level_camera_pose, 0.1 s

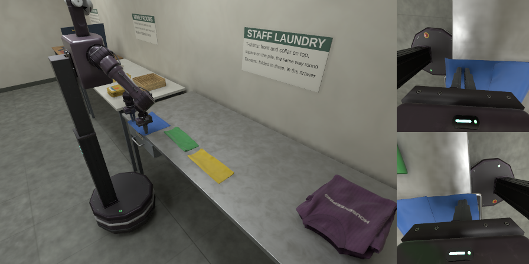R -419 879 1408, 0 100 0, -81 0 -59, 0. L -560 879 1601, 0 100 0, 81 0 59, 7. Base. Camera 1693, -2 54 84, 100 4 0
R395720602500600500419500441000 L360720650500600500581500559007 B500500500

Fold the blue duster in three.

R395720601500600500419500441008 L359720650500600500581500559004
